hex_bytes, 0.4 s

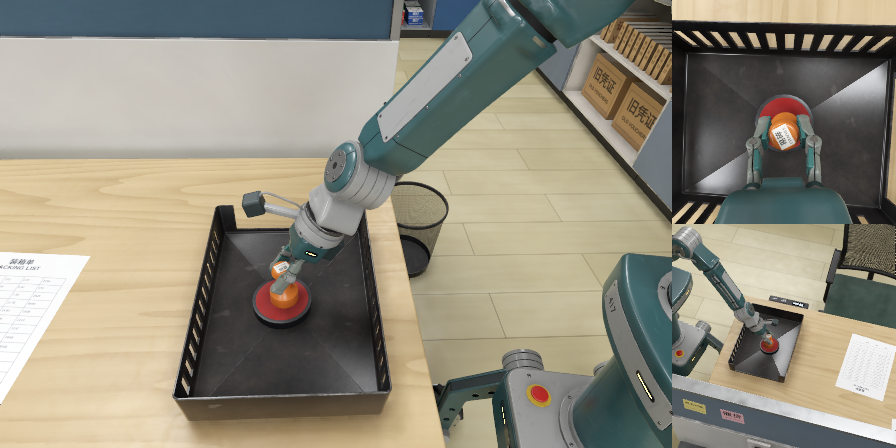R -69 493 426, -53 84 -8, -14 1 99, 28. Base. Camera 563, 2 67 74, 100 -3 0

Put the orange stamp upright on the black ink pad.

800804806808813805008800800800
